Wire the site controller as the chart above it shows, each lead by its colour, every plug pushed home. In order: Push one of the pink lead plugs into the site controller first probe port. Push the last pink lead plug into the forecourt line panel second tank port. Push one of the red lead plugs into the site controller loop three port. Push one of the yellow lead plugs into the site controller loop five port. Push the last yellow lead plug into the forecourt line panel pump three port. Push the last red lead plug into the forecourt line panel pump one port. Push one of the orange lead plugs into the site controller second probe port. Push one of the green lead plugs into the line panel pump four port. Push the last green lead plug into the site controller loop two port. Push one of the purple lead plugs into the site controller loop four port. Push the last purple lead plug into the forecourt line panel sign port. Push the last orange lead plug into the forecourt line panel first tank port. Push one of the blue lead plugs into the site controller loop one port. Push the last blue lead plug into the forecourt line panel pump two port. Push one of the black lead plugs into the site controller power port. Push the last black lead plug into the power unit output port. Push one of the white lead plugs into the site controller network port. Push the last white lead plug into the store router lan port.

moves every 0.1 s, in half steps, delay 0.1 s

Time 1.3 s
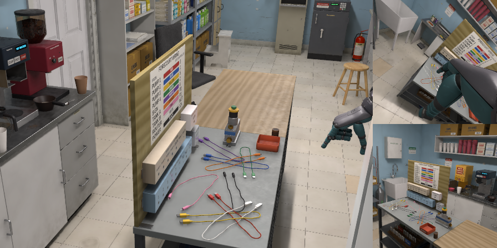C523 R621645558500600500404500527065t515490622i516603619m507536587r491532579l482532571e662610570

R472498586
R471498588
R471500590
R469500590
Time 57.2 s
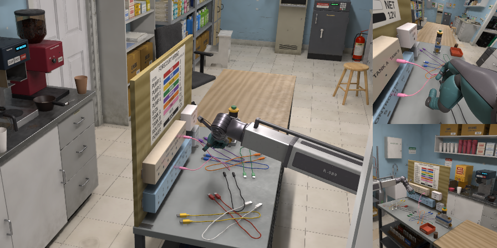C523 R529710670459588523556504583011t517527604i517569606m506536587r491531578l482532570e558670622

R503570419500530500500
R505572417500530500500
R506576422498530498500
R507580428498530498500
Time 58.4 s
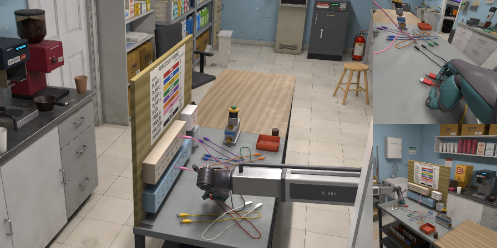C523 R532748644474588539586503551011t517527604i517569606m506536587r491531578l482532570e547702601

hold
hold
R493504523t500501500i500499499
R489510545t501504499i501495498m500499498r500500498l501500499
R486512554t500501500i500499500m500500499r500500499l500500501
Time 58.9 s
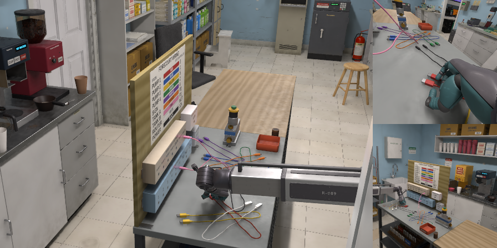C523 R531749648474588539586503551009t517528604i518568605m506536587r491531578l482532570e546703605

R487512550500502500500t501504499i501495499m500499498r500499498l501500499
R492516529t500499501i499501501m500501501r500500501l500500501
R496520509
R500518500
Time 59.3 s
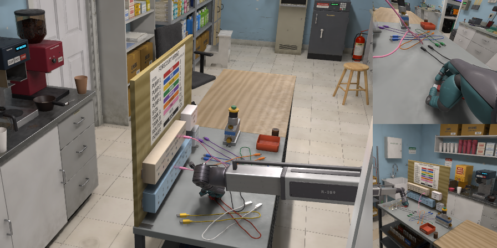C523 R529752655474588539586503551007t518529604i518566605m506536586r491531578l482532570e543706611

R500514500
R500514500500500500500r500501500
R500514500r500501500
R505514495
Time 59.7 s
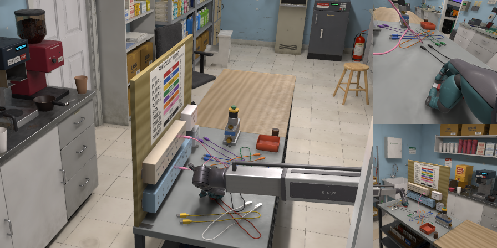C523 R529753655476589539586502551008t517528604i518567605m506537586r491531578l482532570e543706611

R513512488
R514512481
R513512478i500501500
R508512483r501501500
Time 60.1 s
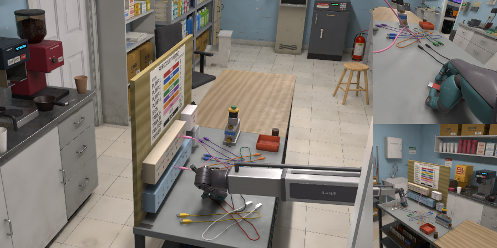C523 R533753651476589539586501551008t517528604i518566605m506537586r491531578l481532570e546706608

R502512492
R498514498i499501501r501501500
hold
hold
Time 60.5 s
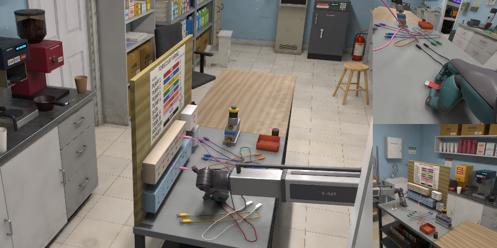C523 R533753650476589539586501551008t517528604i518567605m506537587r491531578l482532570e546706607

hold
Rr500501500
R497510504
hold
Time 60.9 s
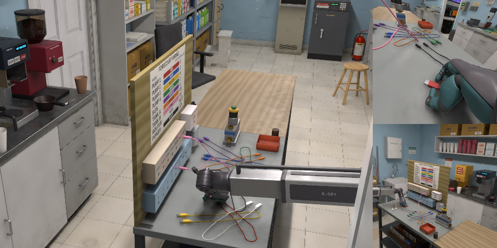C523 R533753650476589539586501550008t517528604i518567605m506537587r492532578l482532570e546707606

Rr499500500
hold
R497516504501502504500t500501500i500499500
R496522501501504506500t500502500i500498500
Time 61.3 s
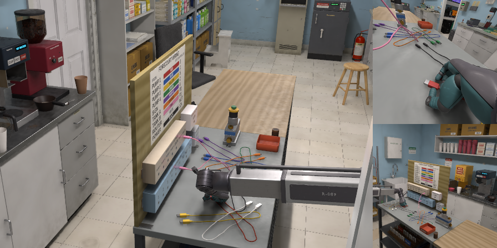C523 R533753650476589540587501550008t517528604i518566605m506537587r491532578l482532570e546707606

R496526501t500505499i500495499
R495526503
Ri500496500
Rt500502500i500496500
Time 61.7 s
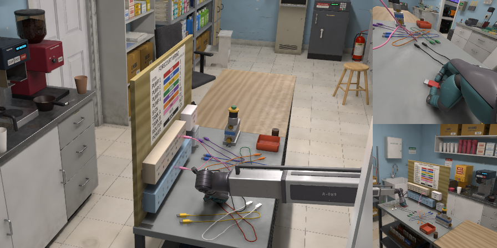C523 R533754649477589540587501548001t517533604i518561604m506537587r491531578l481532570e545707606

Rt500502500i500499500
Rt501504498i501494497m501499498r501500499l501500499
Rt502511494i503488492m501498496r501499496l502500497
Rt502516490i504483488l502499496
R495518503500500508500m501498496r500499496l502500496
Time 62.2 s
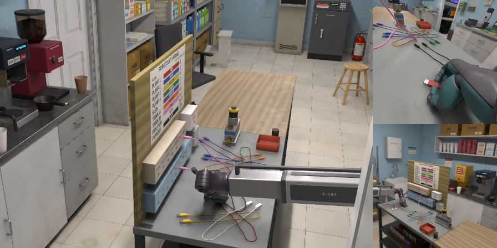C523 R533754649477589540587501548000t518534604i522558603m506536585r492531576l482532568e545708606

R495512503t502519488i500484489m501498496r500499496l502500496
R495504503t502519489m501498496r500499496l501500496
R495496503m500498496r500499496l501499496
R498482502t502518488m500498496r500499496l501499496
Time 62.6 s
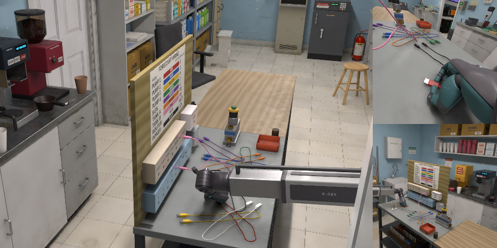C523 R533753650476588540587502548000t518535604i519558603m507535582r492530571l483531563e546707606

R500470502t501516489i503484489m500499496r500499496l501500496
R500462502t501512492i502488492m500499496r500499496
R500460500t500508495i501491495m500499496r500499496l500500498
R500474500m500499496r500500496l500500498
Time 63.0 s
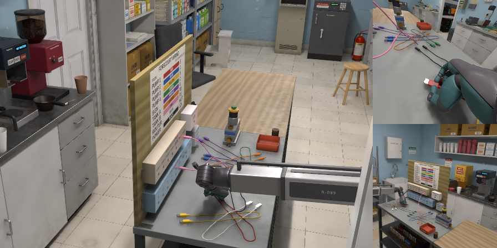C523 R533746650474588540587504548000t518535605i520558604m506533577r492528567l484531558e547700606

Rm500499496
Rm500499496
hold
Rm500500497r499501498
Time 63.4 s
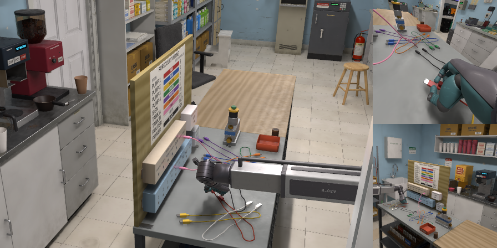C523 R533744650474588540587504548000t518535605i519557603m507532572r492528564l483531556e547699606

hold
hold
hold
hold
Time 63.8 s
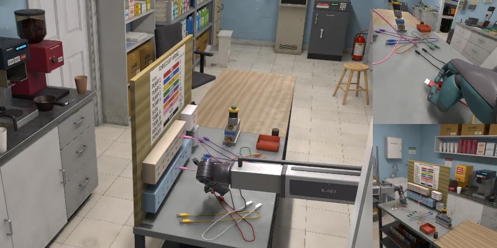C523 R533744650474588540587504548000t518535605i519557603m507532570r492529564l483531556e547699606

hold
R485508493
R470516486
R465518482500500498500
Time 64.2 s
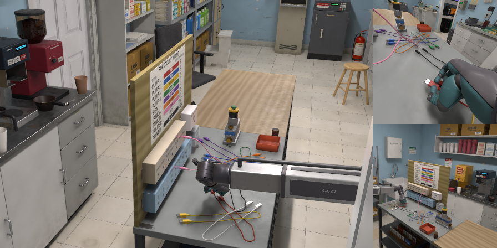C523 R531745648474588540587504548000t518535605i519557603m507532570r492529564l483531556e544700605

R465518480
R467518481
R469518483t500509493i501493496r500500499
R471518484
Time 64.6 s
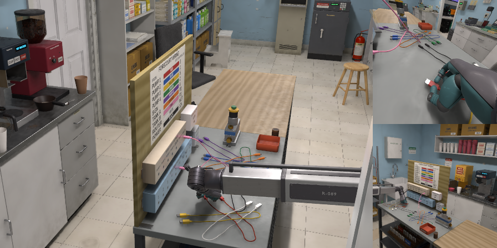C523 R523749644475588540588503548000t518535605i519557603m507532570r492529564l483531556e536704601

R474520486
R485516493
R496512499t500506495i501494497
R500512500t500502499i501497499
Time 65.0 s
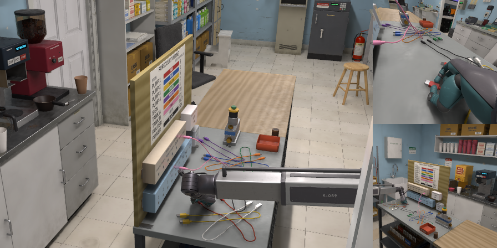C523 R519752642475588541588503548000t518536605i519558603m507532570r492529564l483531556e533706600

R500514502t500499501i500499500r499500500
Ri500500501r499500500
Rt499499500i499501501r500500499
Rt499498500i499502502r500500499
